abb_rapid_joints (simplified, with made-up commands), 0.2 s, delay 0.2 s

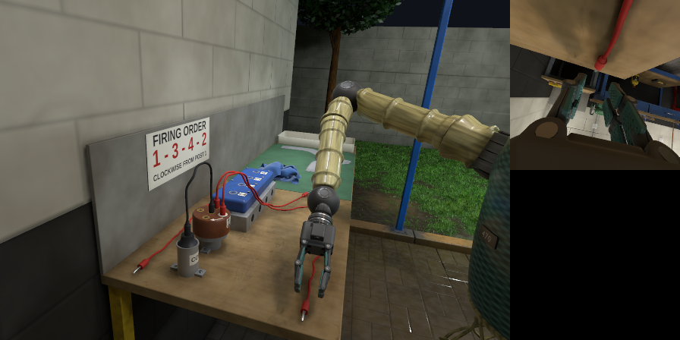R joints 109 44 47 131 -8 1 90, 547 33 68, 10 85 -52, -99 12 0, 40. Torso joints 587. Camera 597 643 520, 14 -94 -31, -99 -16 5
MoveAbsJ [109.4,44.2,46.6,131.4,-8.2,1.2,89.7], v10, fine, tool0;
g_MoveTo 40.4;
Set_torso [586.7];

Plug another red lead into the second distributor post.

MoveAbsJ [106.8,44.2,47.2,130.8,-8.7,2.9,88.9], v80, fine, tool0;
g_MoveTo 28.4;
